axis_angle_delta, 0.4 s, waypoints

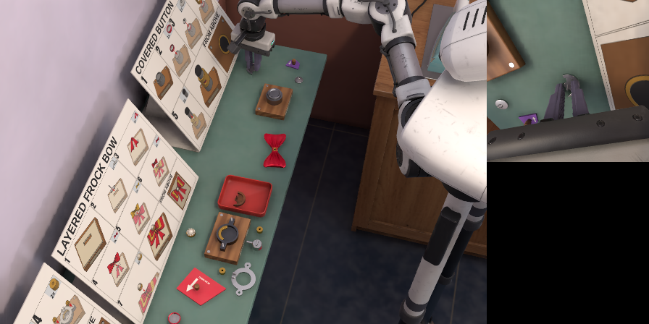R 823 -186 22, -1 0 -100, 98 20 -1, 13. Base. Camera -22 979 1550, 36 -46 -81, -81 -59 -2

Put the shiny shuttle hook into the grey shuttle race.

position: 0.0 0.0 -0.1; rotation: 0.01 0.01 -1.00 0.5; gripper: 0.0
base: 0.0 0.0 0.0
